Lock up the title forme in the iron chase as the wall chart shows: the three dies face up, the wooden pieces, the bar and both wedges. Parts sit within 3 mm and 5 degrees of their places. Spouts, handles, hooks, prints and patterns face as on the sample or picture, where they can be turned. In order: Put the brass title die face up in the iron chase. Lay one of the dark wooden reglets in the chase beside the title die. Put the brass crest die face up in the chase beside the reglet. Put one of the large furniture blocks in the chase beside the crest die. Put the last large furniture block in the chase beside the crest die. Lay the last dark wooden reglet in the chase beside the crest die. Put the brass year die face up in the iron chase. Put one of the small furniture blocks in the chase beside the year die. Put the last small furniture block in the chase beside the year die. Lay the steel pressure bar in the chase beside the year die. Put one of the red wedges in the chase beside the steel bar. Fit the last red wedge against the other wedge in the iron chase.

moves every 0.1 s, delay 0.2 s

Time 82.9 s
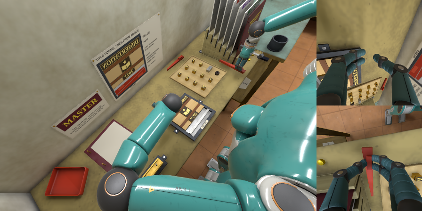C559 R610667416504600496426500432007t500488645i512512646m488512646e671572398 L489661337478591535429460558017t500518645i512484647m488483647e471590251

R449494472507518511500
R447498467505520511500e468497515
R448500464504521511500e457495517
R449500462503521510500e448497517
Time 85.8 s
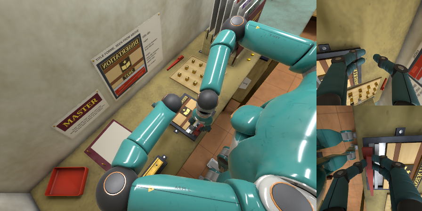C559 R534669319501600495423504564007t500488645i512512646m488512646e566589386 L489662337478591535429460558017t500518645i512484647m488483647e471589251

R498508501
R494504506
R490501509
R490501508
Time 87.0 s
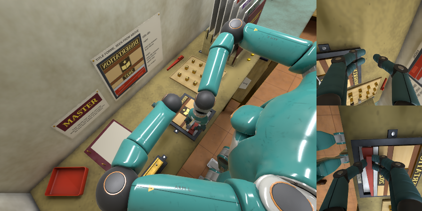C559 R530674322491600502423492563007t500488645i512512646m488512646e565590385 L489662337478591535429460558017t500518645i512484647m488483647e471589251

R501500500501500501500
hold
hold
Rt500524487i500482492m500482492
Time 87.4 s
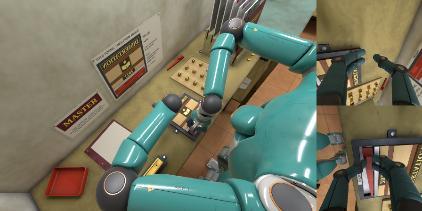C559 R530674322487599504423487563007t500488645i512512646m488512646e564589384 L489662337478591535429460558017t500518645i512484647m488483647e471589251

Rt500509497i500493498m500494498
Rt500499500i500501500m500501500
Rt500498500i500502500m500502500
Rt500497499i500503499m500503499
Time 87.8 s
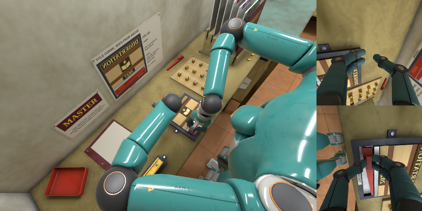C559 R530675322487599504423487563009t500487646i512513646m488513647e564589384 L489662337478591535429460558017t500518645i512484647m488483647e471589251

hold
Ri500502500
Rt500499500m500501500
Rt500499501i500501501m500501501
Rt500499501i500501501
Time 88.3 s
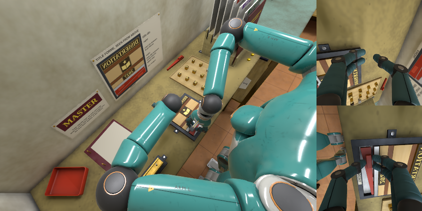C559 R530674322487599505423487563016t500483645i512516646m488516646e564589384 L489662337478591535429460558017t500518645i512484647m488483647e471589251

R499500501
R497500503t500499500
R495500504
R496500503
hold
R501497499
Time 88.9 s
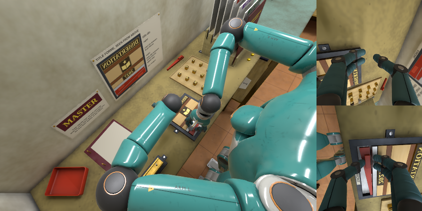C559 R529674323487599505423487563018t500482646i512517647m488516647e564589384 L489662337478591535429460558017t500518645i512484647m488483647e471589251

R503495498
R502494498
R501495499
R500493500
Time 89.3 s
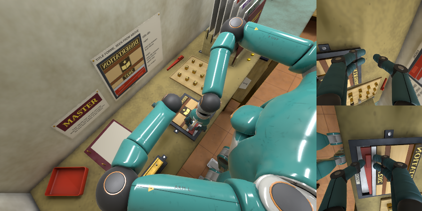C559 R530673323487599504423487563018t500482645i512517647m488516647e564588384 L489662337478591535429460558017t500518645i512484647m488483647e471589251

R500492502
R500491509501495502500
R499492518503488503500
R499493534507477505500e519484518
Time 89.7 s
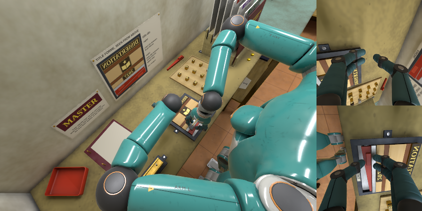C559 R530670323487599505423487562018t500482645i512517647m488516647e566585386 L489662337478591535429460558017t500518645i512484647m488483647e471589251

R498495548511469506500e528481525
R498497556513465506500e534482527
R498498558514463505500e537484526
R498499558515462503500e537485523
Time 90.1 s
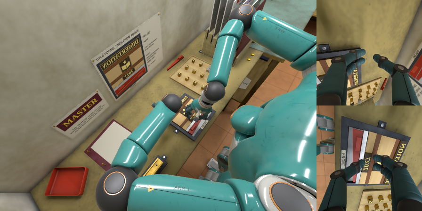C559 R529667340477597510407475528018t500482645i512517647m488516647e577578395 L489661337478591535429460558017t500518645i512484647m488483647e471589251

R497499559517463501500e535485518
R497499559517463499500e533485514
R497499559518463497500e530485511
R497500560518464496500e526487508
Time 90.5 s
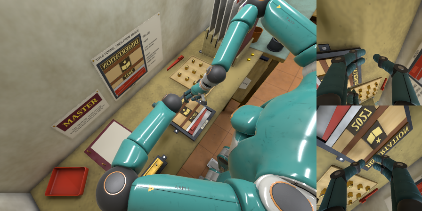C559 R528667366466593516409472469018t500482645i512517647m488516647e593572403 L489661337478591535429460558017t500518645i512484647m488483647e471589251

R496499560518464495500
R496500560518464493500
R496501559518465491500
R496501557517466490500
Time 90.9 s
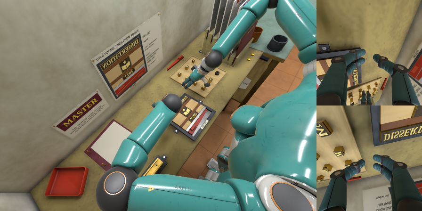C559 R528666392463590521438493422018t500482645i512517647m488516647e603567406 L489662337478591535429460558017t500518645i512484647m488483647e471589251

R496501554516467489500
R497501551514469488500e494497497
R496501549513470488500e496505500
R496501547512471488500e503520508
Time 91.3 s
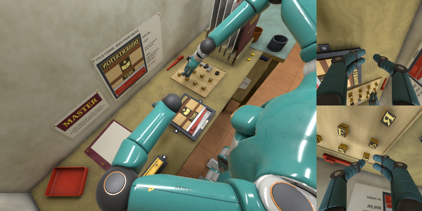C559 R527667417466591525484520403018t500482645i512517647m488516647e603565405 L489662337478591535429460558017t500518645i512484647m488483647e471589251

R496501547511471487500e506530512
R498505546510471486500e501533510
R497502545509472486500e493527504
R496501543509473486500
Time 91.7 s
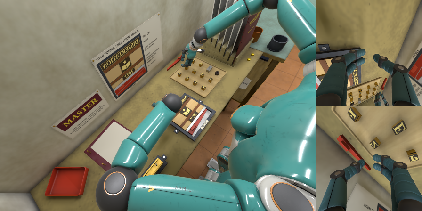C559 R526668437473593526530533411018t500482645i512517647m488516647e604576409 L489662337478591535429461558017t500518645i512484647m488483647e471590252

R497503533506479489500
R498501522504487493500
R499500511503493496500
hold
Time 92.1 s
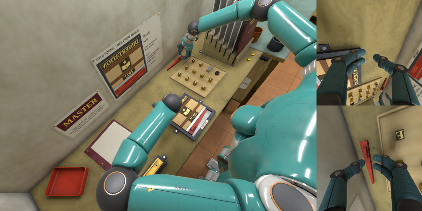C559 R526669453481595526563532429018t500482645i512517647m488516647e598584408 L489662337478591535429460558017t500518645i512484647m488483647e471589251

hold
hold
hold
R499502502t500498500i500502500m500502500
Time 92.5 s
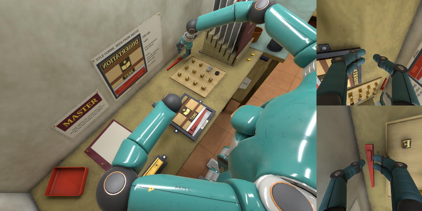C559 R525669455483595528567532433018t500482645i512517647m488516647e597585408 L489662337478591535429460558017t500518645i512484647m488483647e471589251

R498504504
R497507505500499500500m500502500
R497509505
R498512504
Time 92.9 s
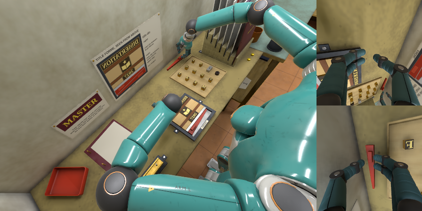C559 R525671456483595528567532433021t500480646i512518647m488518647e596587408 L489662337478591535429460558017t500518645i512484647m488483647e471589251

R499515502
R499514500
R500512501
R500509500
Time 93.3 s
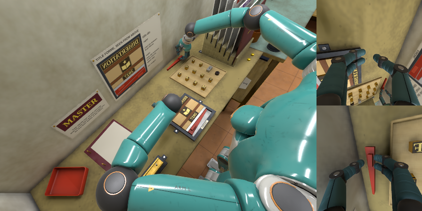C559 R524676457483595527567532433022t500480646i512518647m488518647e594591407 L489662337478591535429460558017t500518645i512484647m488483647e471589251

R500505500
R501502499
R503501497500502499500
R504500495498504497500
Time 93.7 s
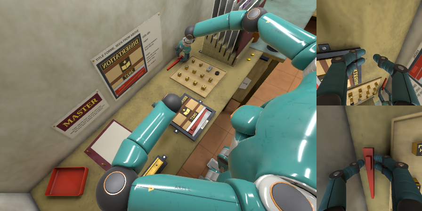C559 R524679457482594528567532433022t500480646i512518647m488518647e594593407 L489662337478591535429460558017t500518645i512484647m488483647e471589251

R505499494495506495500
R505498494492509494500t500501500
R505498494491511493500
R504498493491510493500
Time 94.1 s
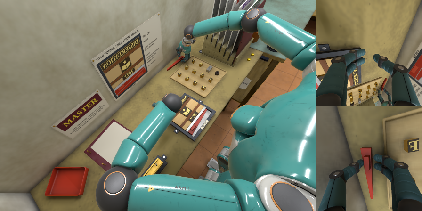C559 R527679455491597522562523425022t500479646i512518647m488518647e592594406 L489662337478591535429460558017t500518645i512484647m488483647e471589251

R504498494492508494500
R502499496495505496500
R500499499498503498500
R499500502
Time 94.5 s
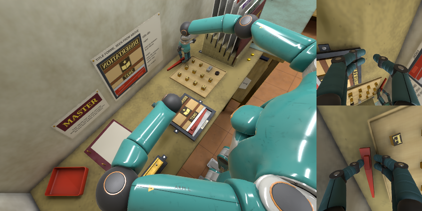C559 R528678452501599512554509416021t500480646i512518647m488518647e585598402 L489662337478591535429460558017t500518645i512484647m488483647e471589251

R498500503500500500500
R498500502
hold
hold
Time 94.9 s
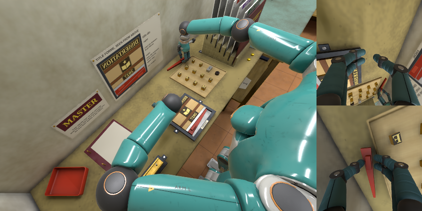C559 R528678453501599511553509416021t500480646i512518647m488518647e583600401 L489662337478591535429460558017t500518645i512484647m488483647e471589251

hold
Rt500505500i500495500m500495500
hold
Rt500505500i500495500m500495500
Rt500505500i500495500m500494500
Rt500501500i500495500m500494500
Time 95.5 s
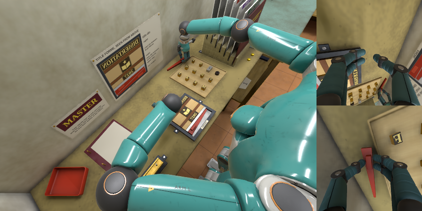C559 R528678453501599511553509416013t500484646i512515647m488515647e583600401 L489662337478591535429460558017t500518645i512484647m488483647e471589251

Ri500494500m500499500
Rt500513494i500491496m500490495
Rt500526487i500484492m500482491
Rt500535479i500477487m500475487
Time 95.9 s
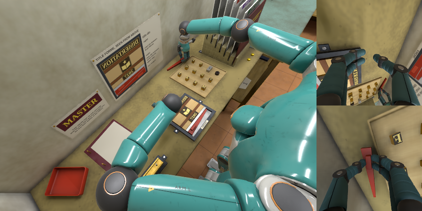C559 R528678453501599511553509416010t500484646i512511647m488513648e583600401 L489662337478591535429460558017t500518645i512484647m488483647e471589251

Rt500533480i500477487
R500497500i500476487m500475487
R500491500
R500482500
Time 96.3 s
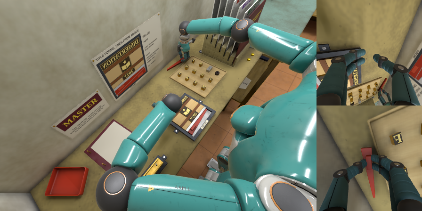C559 R528678453501599511553509416007t500488645i512511647m488512646e583600401 L489662337478591535429460558017t500518645i512484647m488483647e471589251

R500475500e504480503
R501472496501499501500
R504475489501499503500
R507480482502498505500
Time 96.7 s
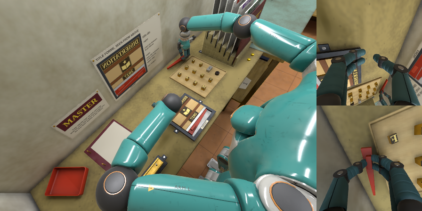C559 R528670453501599512554509416007t500488645i512511646m488512647e586592403 L489661337478591535429460558017t500518645i512484647m488483647e471589251

R510487475503497507500
R512493469503497508500e538469510
R513497464503497509500e534473507
R514497457504496509500
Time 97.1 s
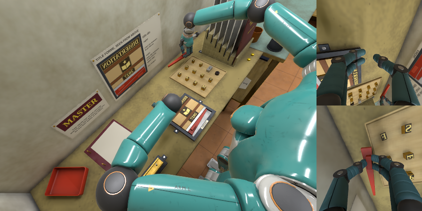C559 R531663443491598517555519419007t500488645i512511646m488512647e601578408 L489662337478591535429460558017t500518645i512484647m488483647e471589251

R518499448504495509500
R519499443504495508500
R520500441503495506500
R519501441502495504500e510490498
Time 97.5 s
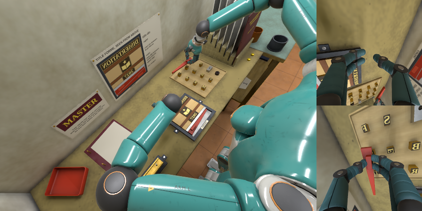C559 R536662425479595523557531424007t500488645i512511646m488512647e615568409 L489662337478591535429460558017t500518645i512484647m488483647e471589251

R519501442501495502500e502492497
R519502443501495499500
R519502443500495497500
R518501444498496495500
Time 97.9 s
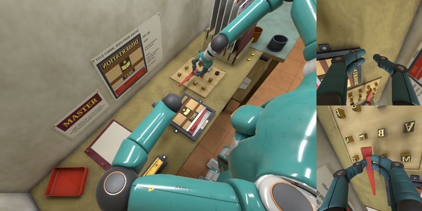C559 R544662400472593525561537430007t500488645i512511646m488512647e616565408 L489662337478591535429460558017t500518645i512484647m488483647e471589251

R518502444497496493500
R518503444496496491500
R517503445495496489500e462496485
R515503449494496488500e462496483
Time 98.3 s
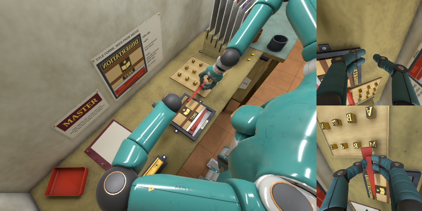C559 R551663375478595521568530433007t500488645i512511646m488512647e605564405 L489662337478591535429460558017t500518645i512484647m488483647e471589251

R514503455494496489500
R510503467495497491500
R506501480496498494500
R503500491
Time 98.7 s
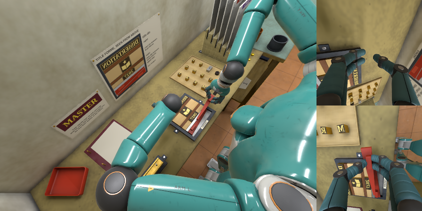C559 R557665354493599512575513435007t500488645i512511646m488512647e590564399 L489662337478591535429460558017t500518645i512484647m488483647e471589252

R501500497499500499500
hold
R500499500
hold
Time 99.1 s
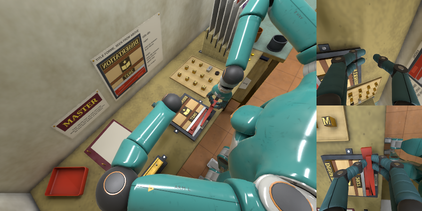C559 R558666350498599510576508436007t500488645i512511646m488512647e589564398 L489662337478591535429460558017t500518645i512484647m488483647e471589251

R500499500
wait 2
R498500499500503496500
R496501498500506493500
R495505497500504495500
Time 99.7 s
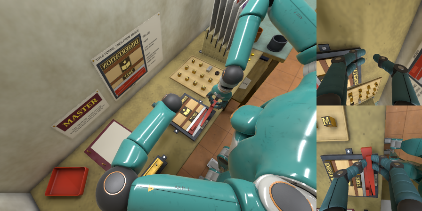C559 R558666350500600510575506435007t500488645i512511646m488512647e588564398 L489662337478591535429460558017t500518645i512484647m488483647e471589251

R496509496
R497512496
R498512497t500531481i500475486m500474486
R496508495
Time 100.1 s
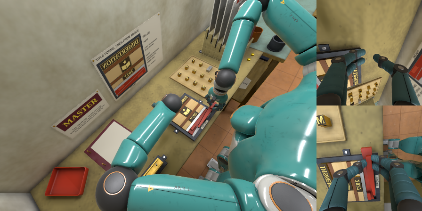C559 R556669349505599510573503432007t500488645i512511646m488512647e583567396 L489662337478591535429460558017t500518645i512484647m488483647e471589252

R493503491
R490500487
R490500486499500501500
R491500488e490500490
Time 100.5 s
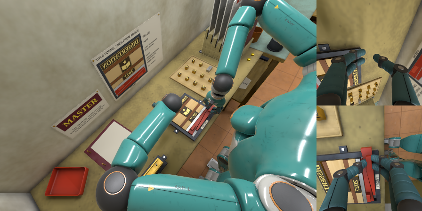C559 R554672345505599510573503432006t500488645i512511646m488512647e578570393 L489662337478591535429460558017t500518645i512484647m488483647e471589252

R493500490499500501500
R495502495498500502500
R499506498496500503500
R500506500496500503500
